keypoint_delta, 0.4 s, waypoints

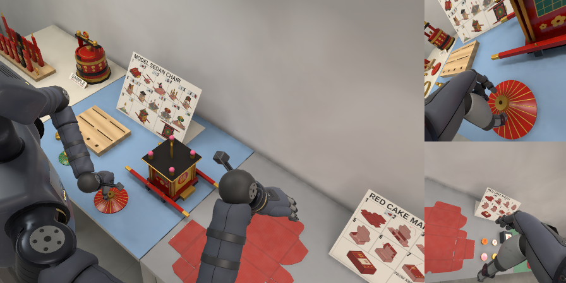R 169 804 510, 0 100 0, 89 0 45, 96, tips 15 -12 123, 21 106 124, 4 106 125, -13 107 122, -28 104 102. L -337 1299 921, -1 100 0, -12 0 -99, 30, tips 15 -16 124, 15 -77 125, 6 -44 74, -10 -40 67, -22 -39 60. Camera 1353, 4 73 68, 100 -6 0

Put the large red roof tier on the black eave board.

R500500500 L500515500501500509499500490t500494500i500506500m500500500r500500500l500500500
